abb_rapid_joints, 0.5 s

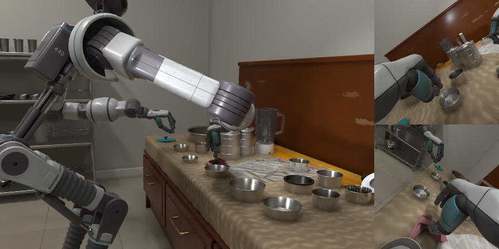R joints 81 62 -67 110 94 -41 -38, 641 -174 642, 3 17 -98, 35 92 17, 56, tips 22 20 154, 30 96 155, 6 96 155. L joints 37 54 -26 127 10 -34 41, 662 200 685, 48 -19 -86, -79 33 -52, 0, tips 19 -52 151, 33 -63 155, 5 -64 154. Torso joints 288. Base. Camera -407 -1282 1012, 62 77 -16, 78 -62 1
T_ROB_R: MoveAbsJ [80.9,61.5,-66.5,110.1,93.6,-40.6,-37.8], vmax, fine, tool0;
T_ROB_R: g_MoveTo 56.0;
T_ROB_R: Set_thumb [21.5,19.8,153.7];
T_ROB_R: Set_index [29.8,95.9,154.8];
T_ROB_R: Set_middle [5.5,96.4,154.7];
T_ROB_L: MoveAbsJ [37.3,54.1,-26.3,127.0,9.6,-34.4,41.4], vmax, fine, tool0;
T_ROB_L: g_MoveTo 0.0;
T_ROB_L: Set_thumb [18.9,-51.9,150.5];
T_ROB_L: Set_index [32.6,-62.6,154.9];
T_ROB_L: Set_middle [4.8,-63.6,154.4];
Set_torso [287.6];
Set_base [0.0,0.0,0.0];

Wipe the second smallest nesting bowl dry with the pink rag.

T_ROB_R: MoveAbsJ [77.4,65.1,-66.2,119.3,60.4,-32.6,3.8], vmax, fine, tool0;
T_ROB_R: g_MoveTo 55.7;
T_ROB_R: Set_thumb [21.5,19.9,153.7];
T_ROB_R: Set_index [30.2,95.7,154.7];
T_ROB_R: Set_middle [5.3,95.9,154.6];
T_ROB_L: Set_thumb [19.1,-52.5,150.6];
T_ROB_L: Set_index [31.5,-63.2,154.9];
T_ROB_L: Set_middle [5.5,-63.3,154.9];
Set_base [0.1,0.1,0.0];
